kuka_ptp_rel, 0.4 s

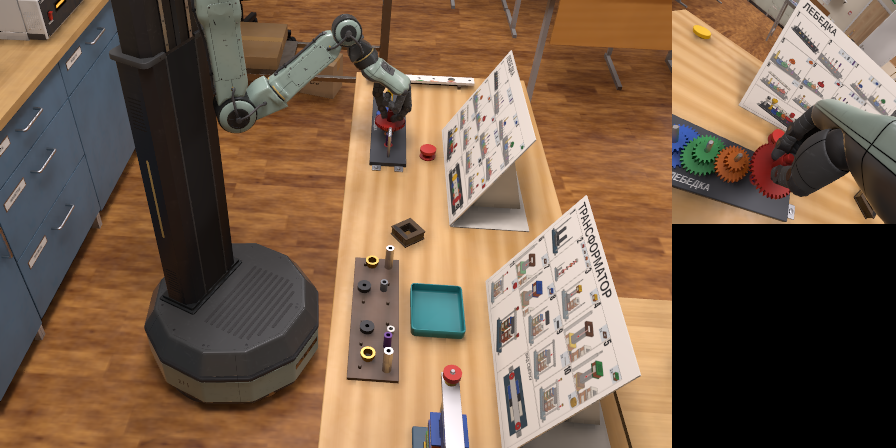R joints -45 -4 132 -18 -94 24, 405 264 115, 0 0 -100, 97 26 0, 6, tips 20 42 148, 31 67 150, 8 68 150, -14 51 68. Torso joints 681. Base. Camera 983 -1142 1053, -35 66 -66, 88 48 2

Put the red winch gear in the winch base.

PTP_REL {A1 -0.07, A2 -0.34, A3 -0.94, A4 -0.02, A5 1.21, A6 0.45}
GRIP(0.0)
